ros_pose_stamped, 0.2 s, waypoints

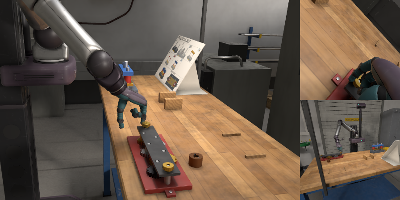R 339 -355 69, 1 0 -100, 96 26 1, 40, tips 15 8 124, 16 84 126, 7 43 74, -10 40 66, -21 39 59. Base. Camera 181 -1253 447, 22 92 -31, 97 -22 4
pose: {position: {x: 0.3395, y: -0.3553, z: 0.0687}, orientation: {x: 0.607, y: 0.795, z: 0.002, w: 0.002}}
gripper: {position: 0.0405}
thumb: {thumb_x: 0.0147, thumb_y: 0.0083, thumb_z: 0.1243}
index: {index_x: 0.0164, index_y: 0.0841, index_z: 0.1258}
middle: {middle_x: 0.0067, middle_y: 0.0435, middle_z: 0.0737}
ring: {ring_x: -0.0098, ring_y: 0.0405, ring_z: 0.0661}
little: {little_x: -0.0214, little_y: 0.0390, little_z: 0.0595}
base: {forward: 0.0000, left: 0.0000, turn_left: 0.000}

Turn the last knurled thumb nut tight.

pose: {position: {x: 0.3411, y: -0.3565, z: 0.0684}, orientation: {x: 0.608, y: 0.794, z: 0.001, w: 0.003}}
gripper: {position: 0.0426}
thumb: {thumb_x: 0.0147, thumb_y: 0.0075, thumb_z: 0.1242}
index: {index_x: 0.0154, index_y: 0.0886, index_z: 0.1253}
middle: {middle_x: 0.0067, middle_y: 0.0435, middle_z: 0.0738}
ring: {ring_x: -0.0098, ring_y: 0.0405, ring_z: 0.0662}
little: {little_x: -0.0209, little_y: 0.0390, little_z: 0.0592}
base: {forward: 0.0002, left: -0.0004, turn_left: -0.001}
